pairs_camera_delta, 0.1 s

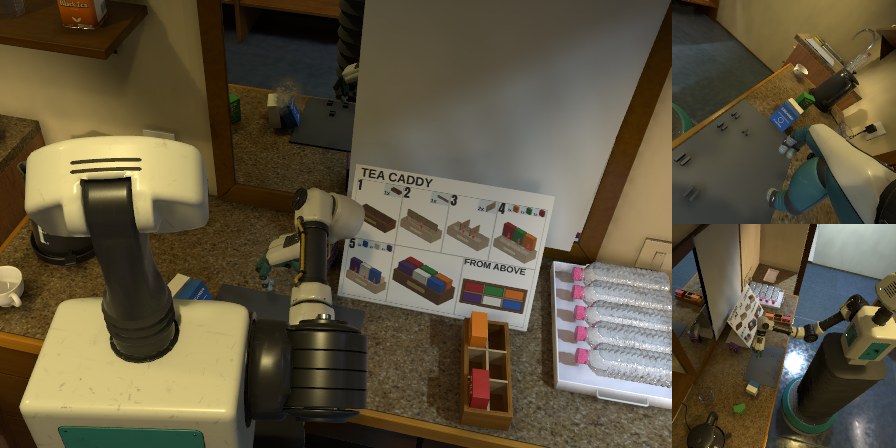R -102 125 1478, -3 73 68, -99 -13 9, 52, tips 15 13 124, 24 80 125, 6 81 125, -10 40 66, -22 39 60. Base. Camera 1230, 3 -73 -68

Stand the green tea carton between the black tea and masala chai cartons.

position x=-1 y=-1 z=+2 rotation rx=-0.1 ry=+0.0 rz=+0.0 thumb thumb_x=+0 thumb_y=+0 thumb_z=+0 index index_x=+0 index_y=+1 index_z=+0 middle middle_x=+0 middle_y=+0 middle_z=+0 ring ring_x=+0 ring_y=+0 ring_z=-1 little little_x=+1 little_y=+0 little_z=-1 | base forward=+20 left=+12 turn_left=+4.5
